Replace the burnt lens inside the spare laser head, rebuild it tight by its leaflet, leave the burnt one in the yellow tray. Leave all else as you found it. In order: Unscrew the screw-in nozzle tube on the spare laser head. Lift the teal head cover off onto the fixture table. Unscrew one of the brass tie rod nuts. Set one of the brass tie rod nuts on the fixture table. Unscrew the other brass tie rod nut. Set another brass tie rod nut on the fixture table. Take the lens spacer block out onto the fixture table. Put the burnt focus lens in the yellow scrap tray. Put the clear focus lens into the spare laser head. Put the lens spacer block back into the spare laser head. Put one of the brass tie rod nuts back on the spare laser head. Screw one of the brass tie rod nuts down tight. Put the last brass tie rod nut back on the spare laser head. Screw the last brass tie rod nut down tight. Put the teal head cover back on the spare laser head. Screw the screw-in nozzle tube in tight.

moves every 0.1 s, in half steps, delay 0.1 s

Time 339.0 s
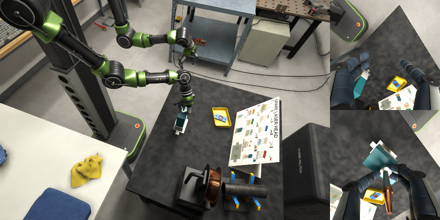C556 R535718395499600504463496593017t500482644i512516646m488516645e443648396 L544701478499600500592501539070t500544645i512457647m488457647e445661489

R494500499498652502500
R494500499500652500500
R494500499501652496500
R494500499503652492500
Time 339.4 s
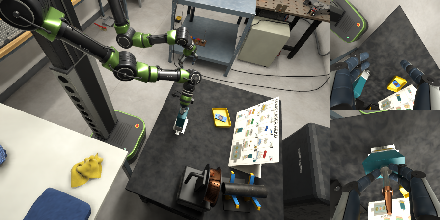C556 R535718395504600503549495587017t500482644i512516646m488516645e458636398 L544701478499600500592501539070t500544645i512457647m488457647e445661489

R494500499507652491500t500521491i500483494m500485495
R494500501509652491500
R496500499510652497500m500485494
R498500500510652503500t500520492i500483493
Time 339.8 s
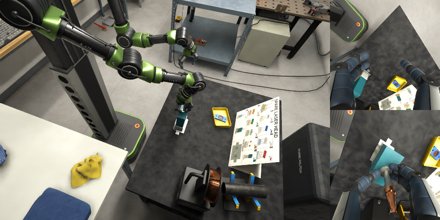C556 R534718395511599500599489507017t500482644i512517646m488516646e465630392 L544701478499600500592501539070t500544645i512457647m488457647e445661489

R500500500509652509500t500518492i500484493m500486494
R500500500509652511500t500518493i500484494
R500500498507652509500i500485494m500487495
R500500498505652507500t500520492i500484494m500486495
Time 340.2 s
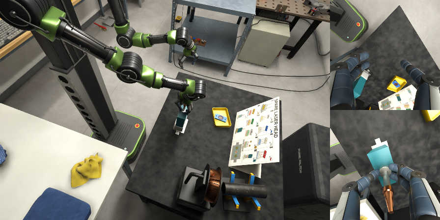C556 R535718395504600496569495428018t500481644i512516646m488516645e463632387 L544701478499600499592501539070t500544645i512457647m488457647e445661490

R498500498504652503500
R498500498504652501500
R498500498502652498500
R498500498503652496500
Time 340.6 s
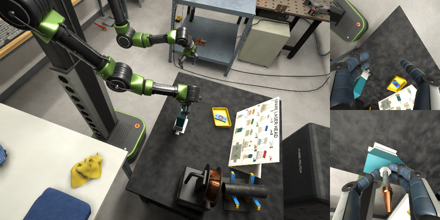C556 R535718395498600496488496401017t500481644i512516646m488515646e449644385 L544701478499600499592501539070t500544645i512457647m488457647e445661490

R498500498501654496500
R496500497501646496500
R496500497501630496500t500519492i500486494m500487495
R498500498501606496500
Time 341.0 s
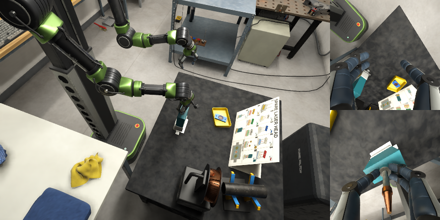C556 R535718395496600498418496443018t500481644i512516646m488515646e436652388 L544701478499600499592501539070t500544645i512457647m488457647e445661490

R498500498501580496500
R498500498501554496500
R496500497500530498500t500518493i500487495m500488495
Rt500515495i500489496m500491496
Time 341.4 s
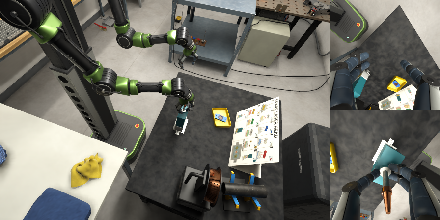C556 R535718395497600500403497476018t500481644i512516646m488516646e433653389 L544701478499600500592501539070t500544645i512457647m488457647e445661489

Rt500517494i500487496m500489496
Rt500519492i500486494m500487495
Rt500521491i500484493m500486494
Rt500516494i500487495m500488496
R496498497t500506498i500495499m500496499
R496496497t500499500i500501500m500501500
Rt500498500i500502500m500502500
R496494497500496500500t500497500i500503500m500503500
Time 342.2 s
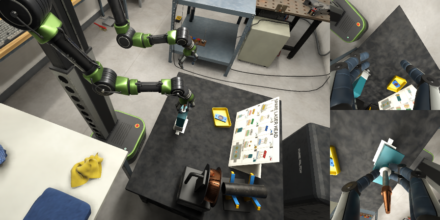C556 R535718395497600500402497480021t500479645i512517646m488517646e433654390 L544701478499600500592501539070t500544645i512457647m488457647e445661489

R498492500500478500500t500497500i500504500m500504500
R498492500500454500500
R498494502500420500500
R496496499500392500500i500503500m500503500
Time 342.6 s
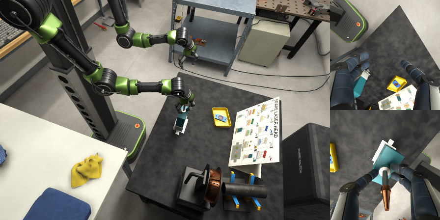C556 R535717395497600499407497464028t500476645i512521646m488521646e434653389 L544701478499600500592501539070t500544645i512457647m488457647e445661489

R498498500502374500500t500499500i500503500
R500498500502368498500
R500498502502366498500
R498496502502366498500
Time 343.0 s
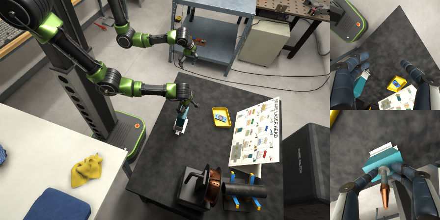C556 R535717395498600497445496417031t500475645i512524646m488523646e440650386 L544701478499600500592501539070t500544645i512457647m488457647e445661489

R498496502502366500500m500501500
R496496499502366502500m500501501
R496498499500366500500
R496498499500368498500
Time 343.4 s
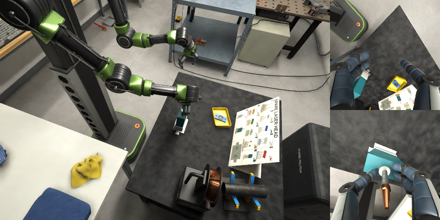C556 R535717395501600496529496404032t500475645i512524646m488524646e457638385 L544701478499600500592501539070t500544645i512457647m488457647e445661490

R494498501501380496500
R494498501499396496500
R492500501497420495500
R494500499497440495500
